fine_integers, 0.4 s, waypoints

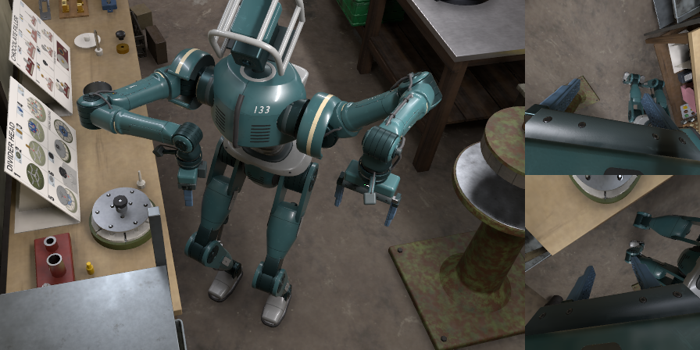R 342 -40 204, 0 -1 -100, -92 -40 0, 65. L 354 434 414, 0 0 -100, 0 -100 0, 110. Base. Camera 1233 568 1426, -62 -28 -73, -45 89 4
34230,-4015,20428,26199,-17251,73,6500,35368,43432,41418,31412,2,11,11000,0,0,0

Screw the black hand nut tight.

done
